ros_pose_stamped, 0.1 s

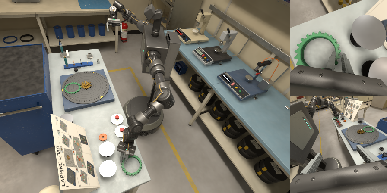R 389 -198 329, -12 87 -48, 99 16 4, 110. L 273 878 27, 17 47 -87, 93 -36 -1, 20. Base. Camera 306 1244 1093, -15 -65 -75, -99 6 14
right_pose: {position: {x: 0.3894, y: -0.1977, z: 0.3292}, orientation: {x: -0.550, y: -0.661, z: -0.345, w: 0.376}}
right_gripper: {position: 0.1100}
left_pose: {position: {x: 0.2733, y: 0.8778, z: 0.0267}, orientation: {x: -0.796, y: -0.548, z: -0.209, w: 0.148}}
left_gripper: {position: 0.0197}
base: {forward: 0.0000, left: 0.0000, turn_left: 0.000}

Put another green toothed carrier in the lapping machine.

left_pose: {position: {x: 0.2733, y: 0.8778, z: 0.0266}, orientation: {x: -0.796, y: -0.548, z: -0.210, w: 0.148}}
left_gripper: {position: 0.0000}
